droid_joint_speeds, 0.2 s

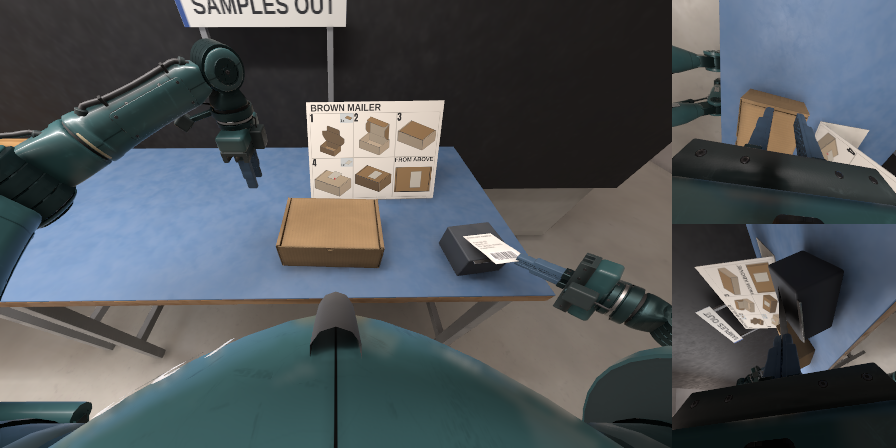R joints 142 141 -143 109 119 -53 -157, 365 -401 116, 76 58 -28, -32 -5 -95, 0. L joints 83 35 -70 86 83 -105 -40, 518 182 221, 0 1 -100, 100 1 0, 30. Torso joints 402. Base. Head 0 49. Camera 108 0 527, 66 0 -75, 0 -100 0

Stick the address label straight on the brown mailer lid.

[-0.88, -0.75, 0.50, 0.90, -0.52, 0.95, 1.63, 1.00, 0.00, 0.00, 0.00, -0.01, 0.00, 0.00, 0.00, 0.73, 0.002, 0.000, 0.000, 0.00, 0.00, 0.00]
